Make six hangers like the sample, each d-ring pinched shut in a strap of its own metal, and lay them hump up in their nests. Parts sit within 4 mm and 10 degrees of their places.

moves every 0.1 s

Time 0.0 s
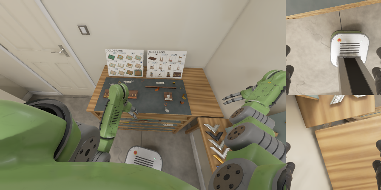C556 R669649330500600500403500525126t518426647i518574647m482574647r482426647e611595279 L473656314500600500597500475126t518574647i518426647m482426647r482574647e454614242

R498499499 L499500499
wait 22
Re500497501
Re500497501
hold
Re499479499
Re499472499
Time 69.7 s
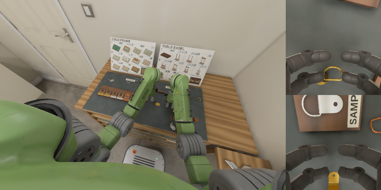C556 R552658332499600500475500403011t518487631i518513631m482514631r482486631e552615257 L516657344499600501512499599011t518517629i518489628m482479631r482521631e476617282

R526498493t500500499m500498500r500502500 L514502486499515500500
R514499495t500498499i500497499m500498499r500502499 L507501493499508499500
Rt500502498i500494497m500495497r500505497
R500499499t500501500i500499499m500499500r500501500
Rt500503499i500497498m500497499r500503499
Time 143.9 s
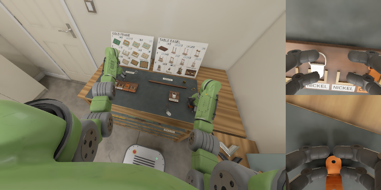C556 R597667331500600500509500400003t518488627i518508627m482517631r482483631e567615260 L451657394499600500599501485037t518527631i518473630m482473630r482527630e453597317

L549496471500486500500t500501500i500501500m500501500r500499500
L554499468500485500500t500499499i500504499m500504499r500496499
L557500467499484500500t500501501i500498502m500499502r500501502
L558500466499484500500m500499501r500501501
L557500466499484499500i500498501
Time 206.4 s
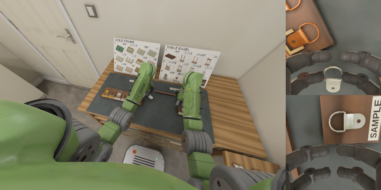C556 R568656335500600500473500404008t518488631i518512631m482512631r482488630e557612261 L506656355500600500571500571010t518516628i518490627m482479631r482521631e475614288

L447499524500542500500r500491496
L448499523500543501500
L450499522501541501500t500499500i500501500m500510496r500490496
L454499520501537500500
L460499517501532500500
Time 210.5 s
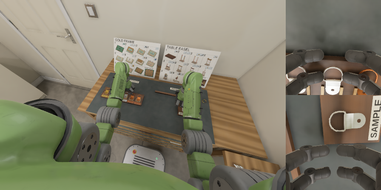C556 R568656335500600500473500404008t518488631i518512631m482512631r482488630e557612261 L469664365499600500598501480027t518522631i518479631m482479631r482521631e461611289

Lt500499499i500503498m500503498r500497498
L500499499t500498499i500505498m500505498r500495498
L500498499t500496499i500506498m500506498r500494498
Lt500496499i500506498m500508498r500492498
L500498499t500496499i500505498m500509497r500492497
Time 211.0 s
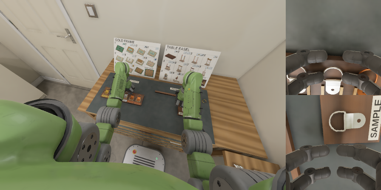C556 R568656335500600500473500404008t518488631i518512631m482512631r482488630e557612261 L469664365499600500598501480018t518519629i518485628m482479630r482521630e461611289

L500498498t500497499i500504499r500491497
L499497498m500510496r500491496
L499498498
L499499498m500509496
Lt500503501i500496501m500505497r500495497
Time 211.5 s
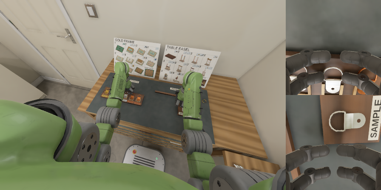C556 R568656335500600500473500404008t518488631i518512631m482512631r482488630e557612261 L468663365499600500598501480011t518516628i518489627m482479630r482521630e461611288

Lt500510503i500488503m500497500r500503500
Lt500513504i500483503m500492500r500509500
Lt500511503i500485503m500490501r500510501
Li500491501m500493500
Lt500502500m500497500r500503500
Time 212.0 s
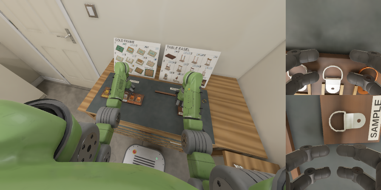C556 R568656335500600500473500404008t518488631i518512631m482512631r482488630e557612261 L468663365499600500598501480043t518530632i518471631m482471631r482529631e461611288

Lt500500499
hold
Lt500500499
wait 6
R508499504500510500500t500494500i500506500m500505500r500494500
R516499510500522500500t500488501i500511500m500511500r500489500
R524499515500534500500t500487500i500513500m500513500r500487500
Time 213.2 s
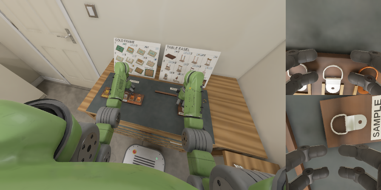C556 R572656337500600500460500408019t518482631i518517631m482516631r482483630e559612264 L468663365499600500598501480044t518530631i518470630m482470630r482530630e461611288

R529500518500540500500
R532500520500544500500
R533499520501545500500
R532498520501546499500
R532498520501546499500e517493524
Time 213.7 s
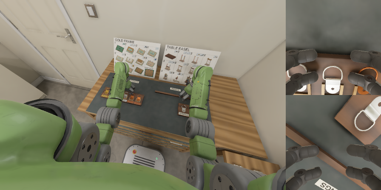C556 R587656347500600499408499462036t518473631i518526631m482526631r482474631e566612276 L468663365499600500598501480044t518530631i518470630m482470630r482530630e461611288

R532499520500545500500
R532499520500545500500
R531499519501543499500
R528499517501540499500
R522499513501532499500
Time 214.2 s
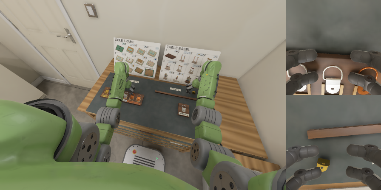C556 R603656358499600499407500537036t518474631i518526631m482526631r482474631e576606287 L468663364499600500598501480044t518530631i518470630m482470630r482530630e460611288

R516498509501523499500
R508499504501513500500
hold
R500499499
hold
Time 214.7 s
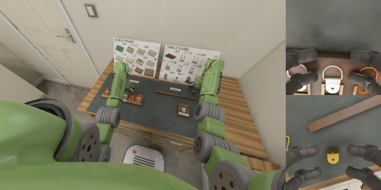C556 R607655361499600500418499557036t518474631i518526631m482526631r482474631e578604290 L468663364499600500598501480044t518530631i518470630m482470630r482530630e461611288

R500501499t500503500i500497500m500497500r500503500
R500508499t500504499i500497499m500497499r500503499
R500516499t500503500i500498500m500498500r500502500
R499521498500499499500t500501499i500497499m500498499r500502499
R500522498t500503499i500494498m500494498r500505498
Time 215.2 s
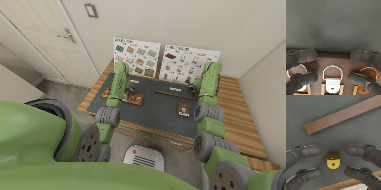C556 R608661361500600500417500556030t518477631i518523630m482523630r482477630e578606290 L468663364499600500598501480044t518530631i518470630m482470630r482530630e461611288

R500518499t500499500i500499500m500499500r500501500
R500512499t500502499i500496499m500496499r500504499
R499506499t500503500i500497501m500497501r500503501
R499502499t500509501i500496501
R500500499t500504501i500496501m500496501r500503501
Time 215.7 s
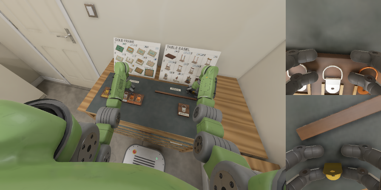C556 R608667361500600500417500556020t518482630i518518630m482518630r482482630e578608289 L468663364499600500598501480044t518530631i518470630m482470630r482530630e461611288

R500501498t500503501i500496501m500496501r500504501
R500501498t500502500i500496500m500496500r500504500
R500500498t500503500m500501500r500499500
Rt500500499i500498498m500496498r500503498
Rt500501498i500495497m500493497r500507497
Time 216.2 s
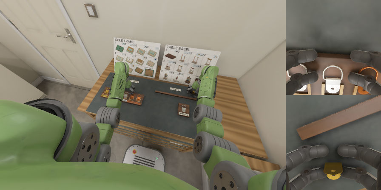C556 R608667361500600500417500556011t518486630i518514630m482517630r482483630e578609289 L468663364499600500598501480044t518530631i518470630m482470630r482530630e461611288

R500498498t500503497i500493496m500490495r500510495
R500496498t500503498
hold
hold
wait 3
R499498499
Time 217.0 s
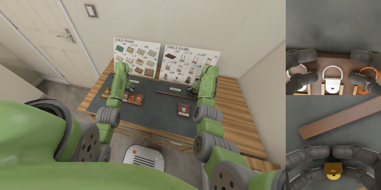C556 R608666361500600500417500556002t518489628i518507626m482517630r482483630e578608289 L468663364499600500598501480044t518530631i518470630m482470630r482530630e461611288

hold
hold
hold
R499488499500498500500
R496477498500494500500
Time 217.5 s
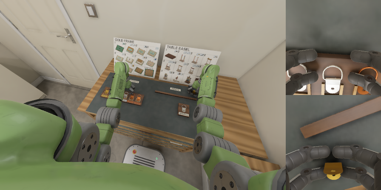C556 R608663361500600500416500554002t518489628i518507626m482517630r482483630e578608289 L468663364499600500598501480044t518530631i518470630m482470630r482530630e460611288

R484473495500483500500
R469477490500471500500
R453485487500462500500
R443494484499456500500
R437500483499453500500
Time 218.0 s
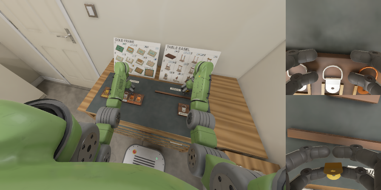C556 R588655355501600501400501498002t518489628i518507626m482517630r482483630e569610283 L468663364499600500598501480044t518530631i518470630m482470630r482530630e461611288

R436500483499453501500
R436500483499453501500
R437500483499452501500
R438500483499453500500
R439501483499455500500
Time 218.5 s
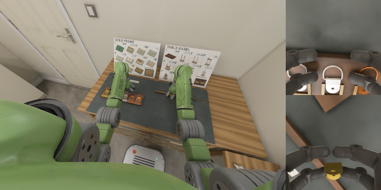C556 R555655347501600500434501425002t518489628i518507626m482517630r482483630e555613273 L468663365499600500598501480044t518530631i518470630m482470630r482530630e461611288

R445504485500459501500
R455510487500464501500
R471518491500475501500
R485523495499486501500e496506495
R495521498t500496501i500505502m500494497r500506497
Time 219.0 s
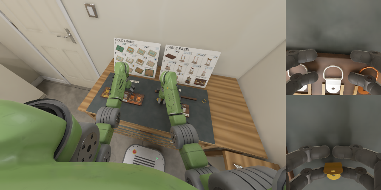C556 R539664343500600500475500403002t518488628i518507626m482517630r482483630e548616268 L468663365499600500598501480044t518530631i518470630m482470630r482530630e461611288

R499515499t500490502i500513503m500503499r500497499
R501508499501500500500t500486503i500518504m500508500r500492500
Rt500489503i500515503m500510501r500491501
Rm500507501r500493501
Rt500498500
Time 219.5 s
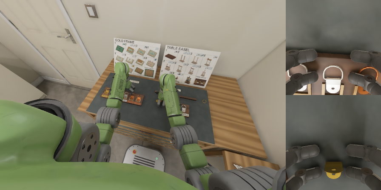C556 R539667343500600500475500403036t518474632i518525631m482525631r482475631e548617267 L468663365499600500598501480044t518530631i518470630m482470630r482530630e461611288

Rt500500499r500499500
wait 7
R501500499
hold
hold
hold
R500490499
R501481499
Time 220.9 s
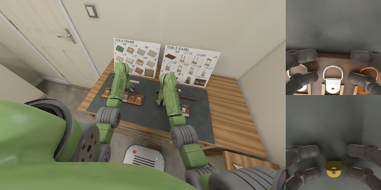C556 R539665343500600500475500403036t518474631i518526631m482526631r482474631e548617267 L468663365499600500598501480044t518530631i518470630m482470630r482530630e461611288

R508474498500502500500
R518474498500505500500
R536482498500509500500
R552493497499512500500
R563499497499515500500
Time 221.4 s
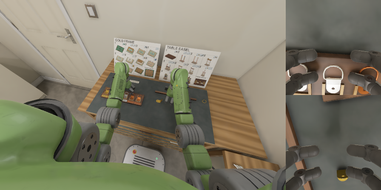C556 R555657342500600500462500407036t518474631i518526631m482526631r482474631e553612268 L468663365499600500598501480044t518530631i518470630m482470630r482530630e461611288

R565499497500515500500
R565499497500515500500
R565499497500516499500
R565500497500516499500
R565499497500516499500
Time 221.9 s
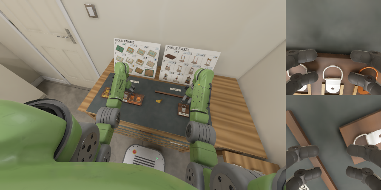C556 R589657342499600500438499422036t518474631i518526631m482526631r482474631e565612269 L468663365499600500598501480044t518530631i518470630m482470630r482530630e461611288

R564499497500515499500
R562499497500515499500
R557499497501514499500
R551499497501512499500
R542499497500510499500
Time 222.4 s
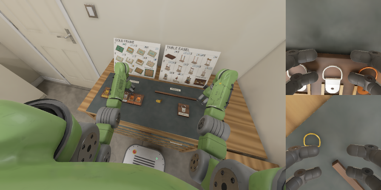C556 R618657340499600500421499439036t518474631i518526631m482526631r482474631e579608274 L468663365499600500598501480044t518530631i518470630m482470630r482530630e460611288

R535499498500508499500
R526498499501506499500
R518499498501505499500
R509499498
hold
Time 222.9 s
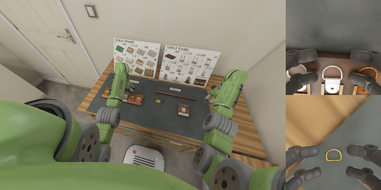C556 R629657340500600500416500446036t518474631i518526631m482526631r482474631e586606276 L468663365499600500598501480044t518530631i518470630m482470630r482530630e460611288

R499499499500500500500
hold
R499499500
hold
R499500499
R499507499
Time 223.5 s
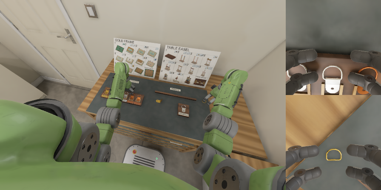C556 R628657340500600500416500446036t518474631i518526631m482526631r482474631e586606277 L468663365499600500598501480044t518530631i518470630m482470630r482530630e460611288

R499515499
R500520499
R499521499
R500517499
R499512499t500503500i500497500m500497500r500503500
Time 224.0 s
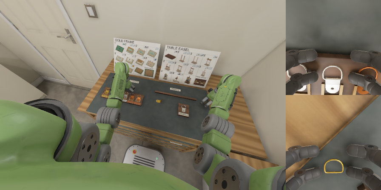C556 R628667340500600500416500446036t518474631i518526631m482526631r482474631e585610276 L468663365499600500598501480044t518530631i518470630m482470630r482530630e460611288

R500505499t500506500i500495500m500495500r500505500
R499502499i500495500m500495500r500505500
Ri500495500m500495500r500505500
Rt500502500i500495500m500495500r500505500
Rr500505500
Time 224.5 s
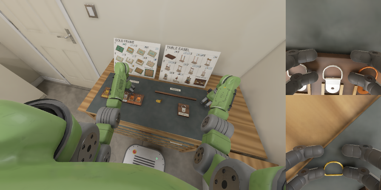C556 R629668340500600500416500446022t518480631i518519631m482521631r482479631e585611276 L468663365499600500598501480044t518530631i518470630m482470630r482530630e461611288

R499499499t500502500i500497500m500500499r500500499
Rt500499500i500499500m500498499r500502499
R499499499t500500499i500497499m500495498r500505498
R500497499t500502498i500494497m500492497r500508497
Rt500503498m500491496r500509496
R500497499t500503499i500495498m500490496r500510496
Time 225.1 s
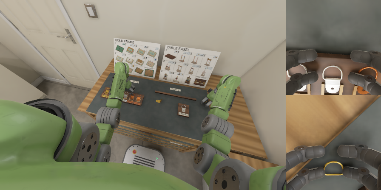C556 R629667340500600500416500446014t518482629i518513628m482521631r482479631e585611276 L468663365499600500598501480044t518530631i518470630m482470630r482530630e460611288

R499498499t500502499i500497498m500490495r500510495
Rt500502499i500497498m500489495r500511495
Ri500498499
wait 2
R499499499
Rt500499500i500501500m500490495r500510495
Rt500499501i500501501m500490496r500510496
Ri500502501m500491496r500509496
R499499499
hold
R499493499 L500495499500498500500t500493500i500505500m500505500r500495500
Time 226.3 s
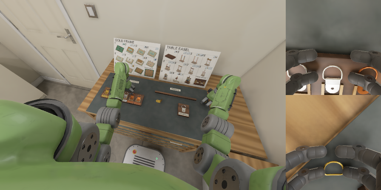C556 R628667340500600500416500446010t518484629i518510627m482521631r482479631e585611276 L468663365499600500598501480044t518530631i518470630m482470630r482530630e460611288

R498482499t500499500 L500488498500496500500t500488500i500511500m500511500r500489500
R490475499500497500500 L507483496500487500500t500488500i500512500m500512500r500488500
R476475499500492500500 L517484492500475499500t500492500i500512500m500512500r500488500
R460481500500488500500t500501500m500490496 L527488489500465499500t500495500i500505500m500505500r500493500
R446490500500485500500i500499499m500490495r500510495 L532494488500461500500t500495500i500505500m500505500r500495500
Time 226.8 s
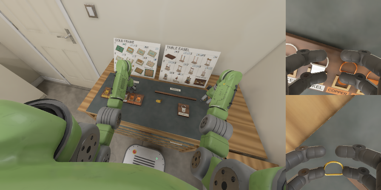C556 R619657340500600501421500438011t518483629i518511627m482521631r482479631e580609275 L474657362500600500599500512016t518516631i518484631m482484631r482516630e462610287

R436497500499483500500m500489495r500511495 L535498487500460500500t500505499i500502499m500502499r500499499
R432500500499483500500 L535500487500459500500t500502498i500507498m500507498r500494498
R431500501499483501500m500490495r500510495e470503491 L536499487500459500500t500498500i500503500m500503500r500498500
R432500501500483501500e472500490 L535499487500459499500t500497500i500501500m500501500r500499500
R433500501500483501500i500500501r500510496e474500492 L533499487500461499500t500495499i500504498m500504498r500496498
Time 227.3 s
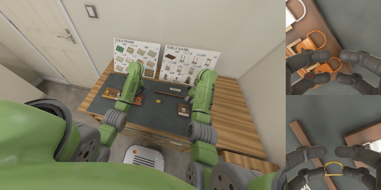C556 R586657341501600500443501418009t518484629i518510627m482521631r482479631e565612269 L493657356499600500567500574010t518515630i518489630m482489630r482512630e469615285

R433500500500483501500m500490496e475503495 L530500488500465499500t500497501i500499501m500499501r500500501e507505501
R436499500499484501500 L525499491500471500500t500498500i500502500m500502500r500498500
R441499500500485500500 L519499493500478500500t500499501i500498502m500498502r500502502
R449500500500487501500t500499500i500501500m500491496r500509496 L511500495500486500500
R458500500500489501500 L505500497500494499500
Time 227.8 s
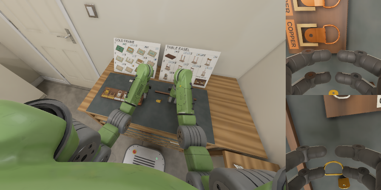C556 R555656341501600500467500406010t518484629i518510627m482521631r482479631e553612266 L505656352499600500526500596007t518512631i518489631m482489630r482511630e473616285

R468499500500492501500 L501500498500498499500i500499500m500499500
R476500500500494501500
R485500499
Rt500501500i500499500m500490496r500510496
R499500499500500500500
